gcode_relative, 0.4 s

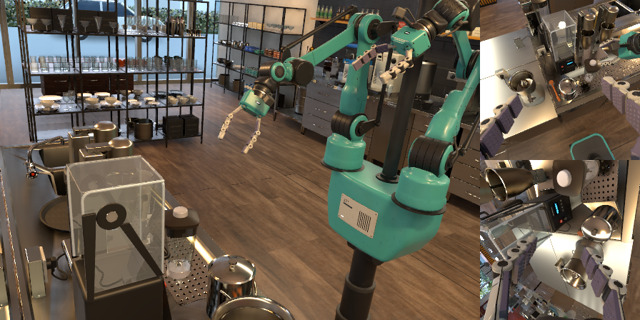R 585 -111 1442, 59 19 -78, -77 43 -48, 72. L 374 166 1694, 74 -23 -63, -23 -97 8, 116. Camera 1212 913 1844, -50 -79 -36, -86 51 8

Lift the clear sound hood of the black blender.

T1 G91 G1 X60.9 Y25.9 Z-64.0 A-9.0 B-5.1 C4.3 S47.7
